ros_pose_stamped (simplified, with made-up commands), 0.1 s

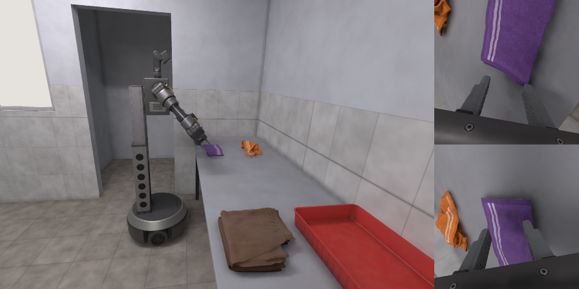R 441 -157 80, 66 -1 -75, -75 1 -66, 49. L 448 91 81, 66 -1 -75, -75 1 -66, 49. Base. Camera 91 -1797 638, 24 92 -30, 97 -24 4
right_pose: {position: {x: 0.4406, y: -0.1572, z: 0.0799}, orientation: {x: -0.656, y: 0.667, z: -0.253, w: 0.246}}
right_gripper: {position: 0.0488}
left_pose: {position: {x: 0.4485, y: 0.0911, z: 0.0808}, orientation: {x: -0.658, y: 0.666, z: -0.251, w: 0.248}}
left_gripper: {position: 0.0494}
base: {forward: 0.0000, left: 0.0000, turn_left: 0.000}

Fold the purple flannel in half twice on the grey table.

right_pose: {position: {x: 0.4458, y: -0.1552, z: 0.0824}, orientation: {x: -0.670, y: 0.671, z: -0.224, w: 0.226}}
left_pose: {position: {x: 0.4520, y: 0.0898, z: 0.0823}, orientation: {x: -0.667, y: 0.674, z: -0.226, w: 0.221}}
